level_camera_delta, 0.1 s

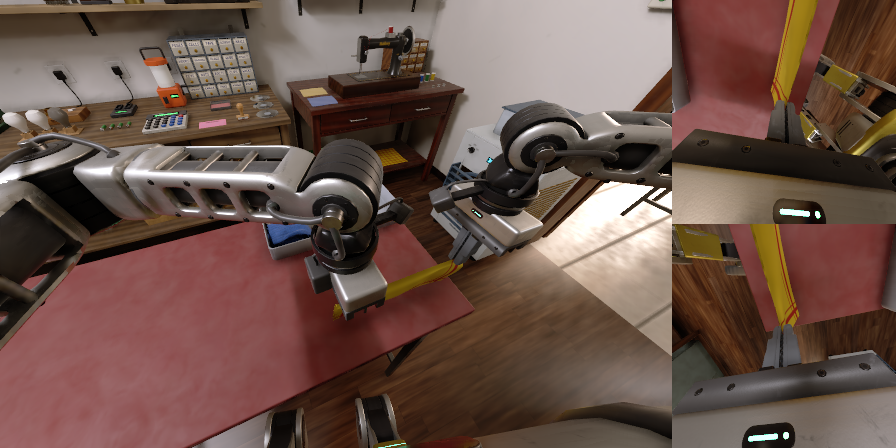R 216 323 230, -3 100 -4, -37 2 93, 2. L 15 323 149, 4 100 -1, 37 -2 -93, 2. Base. Camera 455, 0 73 69, 100 0 0

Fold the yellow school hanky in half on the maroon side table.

R508491479497500499501 L509491479498500499501 B500500500
